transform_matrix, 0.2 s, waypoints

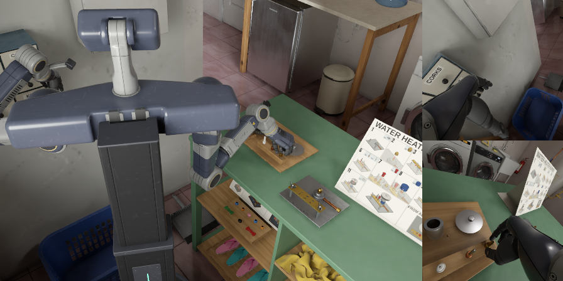R 305 -563 60, 12 -5 -99, -36 -93 0, 8, tips 15 30 124, 15 63 126, 7 44 74, -10 40 66, -21 39 60. L 402 260 339, 0 0 -100, -100 0 0, 96, tips 15 12 123, 21 -106 124, 4 -106 125, -13 -107 122, -28 -102 104. Base. Camera -824 -51 1102, 76 -15 -64, -17 -98 2
right matrix: 0.924 -0.364 0.120 0.305 -0.361 -0.931 -0.047 -0.563 0.129 0.000 -0.992 0.060; gripper: 0.008; thumb: 0.015 0.030 0.124; index: 0.015 0.063 0.126; middle: 0.007 0.044 0.074; ring: -0.010 0.040 0.066; little: -0.021 0.039 0.060
left matrix: 0.000 -1.000 -0.003 0.402 -1.000 0.000 -0.001 0.260 0.001 0.003 -1.000 0.339; gripper: 0.096; thumb: 0.015 0.012 0.123; index: 0.021 -0.106 0.124; middle: 0.004 -0.106 0.125; ring: -0.013 -0.107 0.122; little: -0.028 -0.102 0.104
base: 0.000 0.000 0.000

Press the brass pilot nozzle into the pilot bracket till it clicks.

right matrix: 0.924 -0.363 0.120 0.306 -0.360 -0.932 -0.047 -0.563 0.129 0.000 -0.992 0.060; gripper: 0.005; thumb: 0.015 0.034 0.124; index: 0.015 0.058 0.126; ring: -0.010 0.040 0.067
left little: -0.028 -0.104 0.102
